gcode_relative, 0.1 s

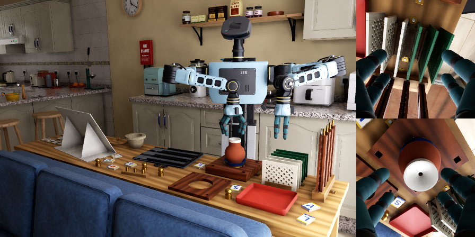R 364 4 191, 2 1 -100, -48 88 0, 64, tips 19 -41 131, 19 40 131, -19 39 131, -19 -39 131. L 431 219 209, 0 -1 -100, -99 13 0, 69, tips 19 40 131, 19 -44 131, -19 -45 131, -19 45 131. Base. Camera 1811 120 556, -95 -25 -20, -25 97 -2

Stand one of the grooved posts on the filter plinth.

T1 G91 G1 X2.7 Y-15.9 Z8.4 A-0.1 B-0.3 C4.2 S111.7
T1 M100 (thumb) -0.2 0.9 1.8
T1 M100 (index) 0.0 1.7 0.3
T1 M100 (middle) 0.0 1.9 0.3
T1 M100 (ring) 0.0 -1.9 0.3
T2 G91 G1 X11.3 Y10.6 Z10.2 A0.0 B-0.1 C-7.1 S46.5
T2 M100 (thumb) 0.0 -3.0 0.2
T2 M100 (index) 0.0 3.6 0.2
T2 M100 (middle) 0.0 3.3 0.2
T2 M100 (ring) 0.0 -3.3 0.2
